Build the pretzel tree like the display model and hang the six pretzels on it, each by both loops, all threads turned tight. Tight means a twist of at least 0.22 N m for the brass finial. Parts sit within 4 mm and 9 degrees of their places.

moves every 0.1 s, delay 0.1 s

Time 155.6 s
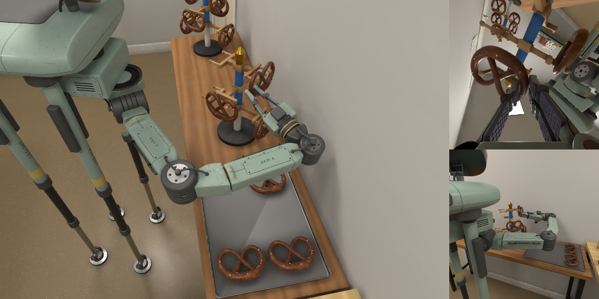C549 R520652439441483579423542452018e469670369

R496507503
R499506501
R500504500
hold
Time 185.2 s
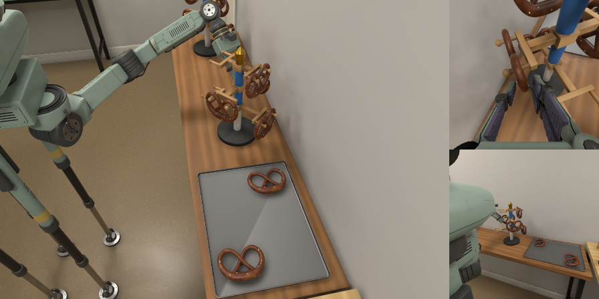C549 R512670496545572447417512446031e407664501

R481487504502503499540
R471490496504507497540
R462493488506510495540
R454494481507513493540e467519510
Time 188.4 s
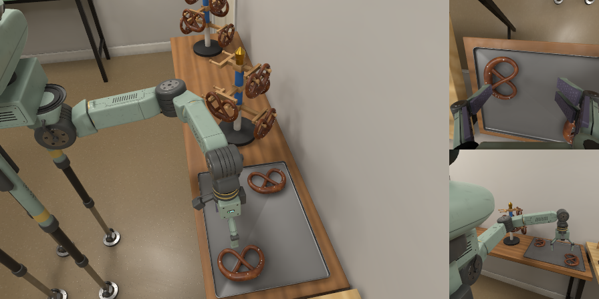C549 R501698348504599490478510597111e458654437

R519522460507506503500
R514516472505504501500
R509510484503502500500
R505505493
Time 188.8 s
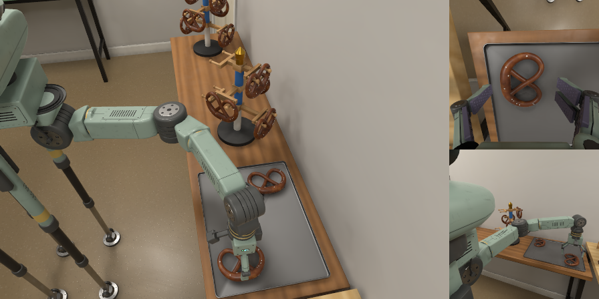C549 R508706333500600500486500599111e460655409

hold
hold
hold
hold
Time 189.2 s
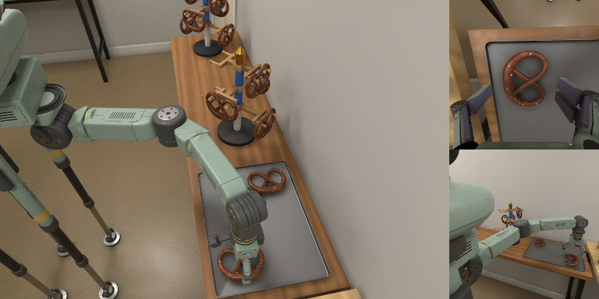C549 R508707332500600500486500599111e460656408

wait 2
R500508500
R500516501
R500520501
R501518500
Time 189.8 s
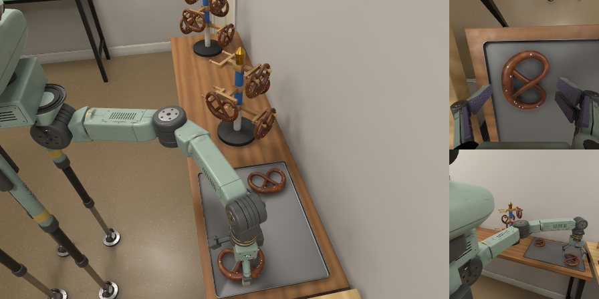C549 R508710333500600500486500599111e460657408

R501515500
R500512500
R500507501
hold
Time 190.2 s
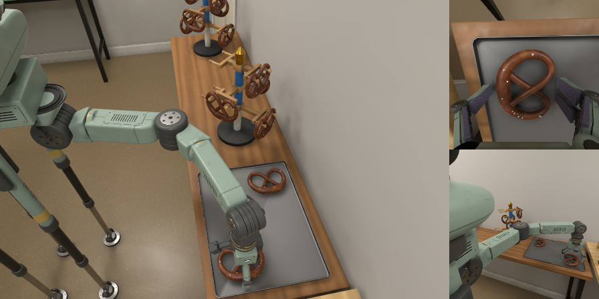C549 R508717333500600500486500599111e460661409

hold
R500499499500500500479
hold
hold
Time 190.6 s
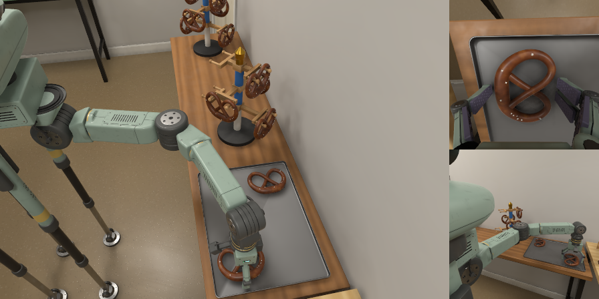C549 R509717333500600500486500599107e460661409

hold
hold
hold
hold
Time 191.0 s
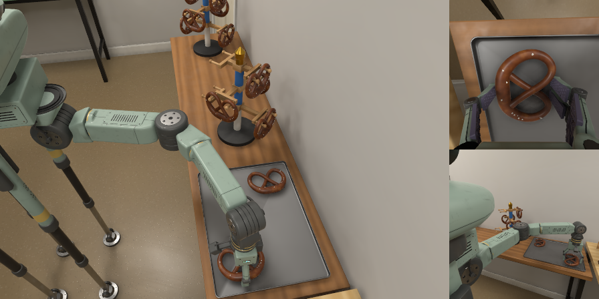C549 R508717332500600500486500599094e460661409

hold
R500491501
R500480501
R499474503498498500500
R497475506495495500500e501496516
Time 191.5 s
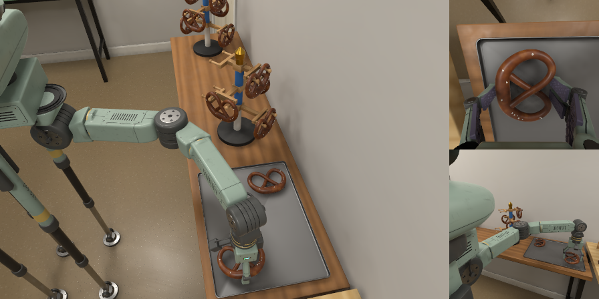C549 R508711333500600500485500599093e460659409

R493477514490490501500e502501535
R488476523486485502500
R483475533482480505500
R477475540479477508500
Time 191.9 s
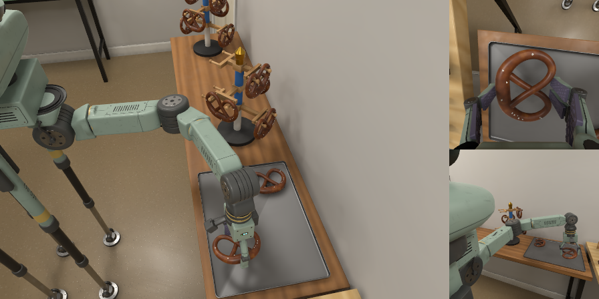C549 R505701340501599484468515594093e460658423

R473477545478477510500
R471480549479476512500
R470483550480477514500
R470486549481478516500
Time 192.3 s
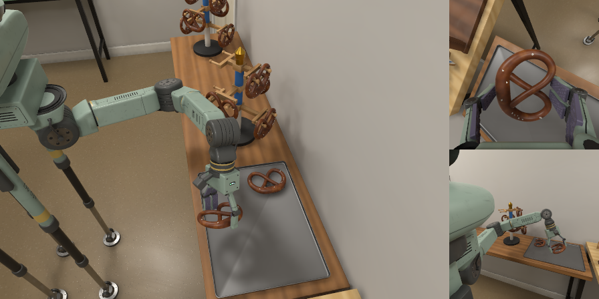C549 R494692360498589454435534568093e453666457

R470489549483479517500
R470492551484479518500
R469493552485480518500
R470495551486481519500
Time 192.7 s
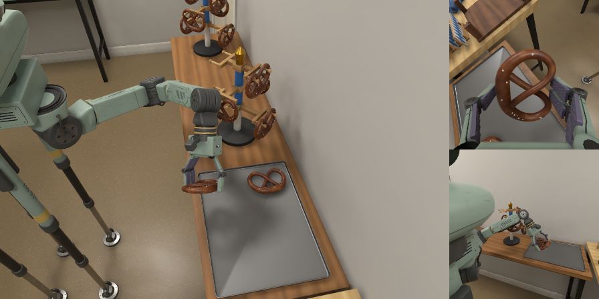C549 R479687384497572431409527532093e428684486

R471496553486480520500
R472497552487480521500
R473498553488480522500
R474500554488480522500
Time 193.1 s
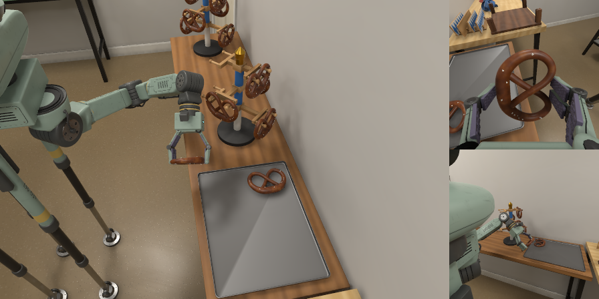C549 R469686403501559420400505503093e408694495

R475501555487479522500
R477501554488479522500
R479502556487478523500
R482503555487479523500
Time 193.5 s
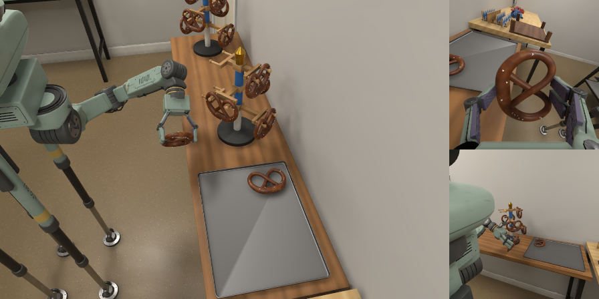C549 R458686429513544411410467471093e374706499

R485504554487478522500
R488504553487478522500
R491504551486478521500
R496505549485478519500
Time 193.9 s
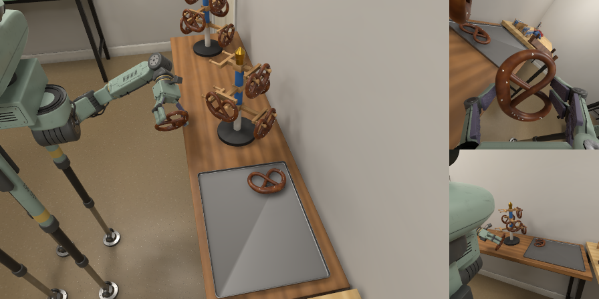C549 R453687449528534410434439457093e359709497

R501505548484477518500
R505505548483476517500
R511504544481477515500
R518503542479477513500
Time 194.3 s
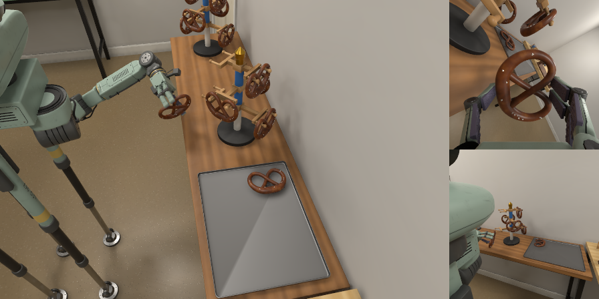C549 R455689472553520418473412461093e344711492

R526503538478478511500
R533503534477480509500
R540502528477483506500
R541500520479486503500
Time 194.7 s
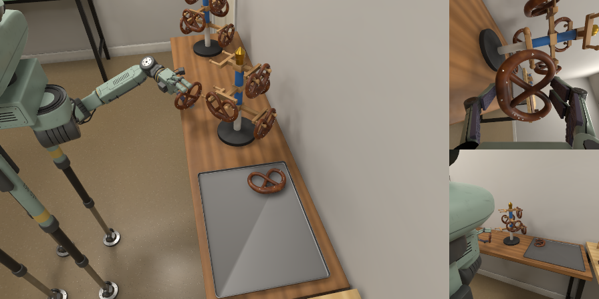C549 R468690487573504432494401488093e346715490

R532499512484490501500
R521499507490494500500
R510499502496497499500
hold
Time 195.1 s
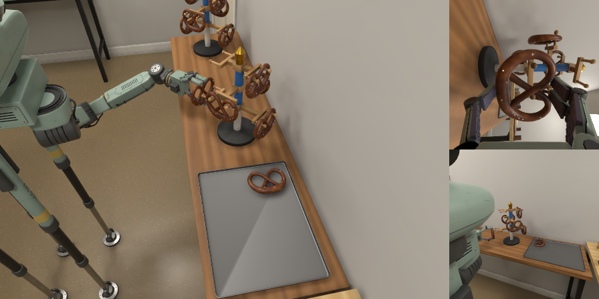C549 R478690490579494439496400504093e351718489

R501500499
hold
hold
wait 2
R506500495
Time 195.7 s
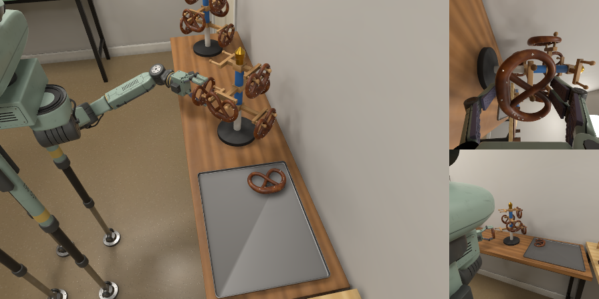C549 R478690490579494440495400504093e351718489

R513500490501500499500
R517501487
R516501489
R513503491
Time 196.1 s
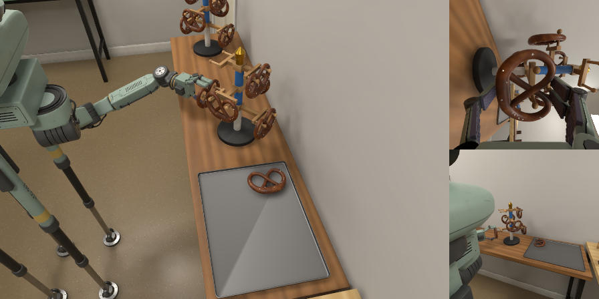C549 R483691486579493439494400503093e354719489

R509505493
R505507496
R502507499
R500505500
